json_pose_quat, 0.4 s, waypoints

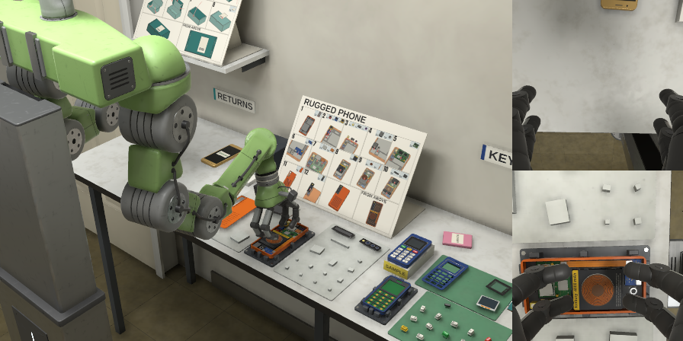R 469 -161 49, 0 -24 -97, -100 0 0, 50, tips 18 -33 132, 18 33 132, -18 33 133, -18 -33 132. L 531 357 164, 0 0 -100, 0 -100 0, 126, tips 18 74 147, 18 -74 147, -18 -74 147, -18 74 147. Base. Camera -617 -1088 1077, 63 59 -50, 66 -75 -3
{"right": {"position": [0.469, -0.161, 0.049], "rotation": [0.086, 0.703, -0.701, 0.083], "gripper": 0.050, "thumb": [0.018, -0.033, 0.132], "index": [0.018, 0.033, 0.132], "middle": [-0.018, 0.033, 0.133], "ring": [-0.018, -0.033, 0.132]}, "left": {"position": [0.531, 0.357, 0.164], "rotation": [0.000, 1.000, 0.000, -0.001], "gripper": 0.126, "thumb": [0.018, 0.074, 0.147], "index": [0.018, -0.074, 0.147], "middle": [-0.018, -0.074, 0.147], "ring": [-0.018, 0.074, 0.147]}, "base": [0.000, 0.000, 0.000]}

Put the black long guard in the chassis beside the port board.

{"right": {"position": [0.474, -0.165, 0.049], "rotation": [0.084, 0.704, -0.701, 0.079], "gripper": 0.043, "thumb": [0.018, -0.028, 0.130], "index": [0.018, 0.027, 0.130], "middle": [-0.018, 0.027, 0.131], "ring": [-0.018, -0.027, 0.130]}}
